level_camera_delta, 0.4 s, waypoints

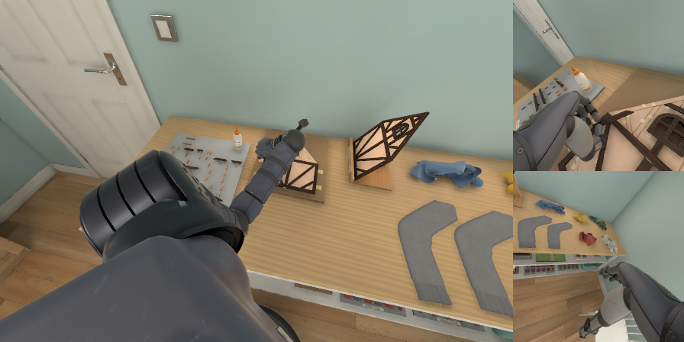R 505 244 -317, 0 100 0, 82 0 58, 96, tips 15 -12 123, 21 106 124, 4 106 125, -13 107 122, -28 104 102. L 53 610 590, 8 98 20, 80 5 -60, 0, tips 17 -35 106, 19 -55 108, 6 -44 69, -10 -41 61, -21 -40 55. Base. Head 55 50. Camera 653, 0 77 64, 100 0 0

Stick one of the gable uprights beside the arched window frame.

R500500500 L557517530501455499500t501498499i500502499m500500500r500500500l500500500 B500500500 E499500
